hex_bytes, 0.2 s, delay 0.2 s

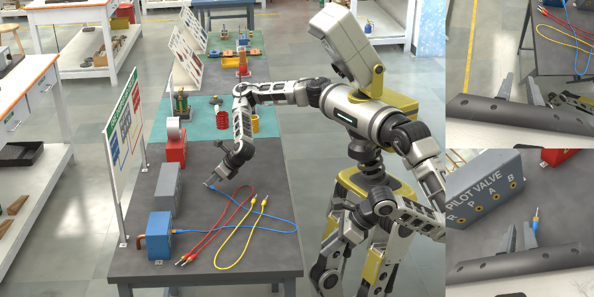R -105 1025 1739, -62 73 29, 43 0 90, 17. L 224 923 1182, -62 77 15, 24 1 97, 28. Base. Camera 1088, -3 46 89, 100 6 0

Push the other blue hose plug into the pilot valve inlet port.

7C88668596F07FE92CC31800800800800800800BEA800800800
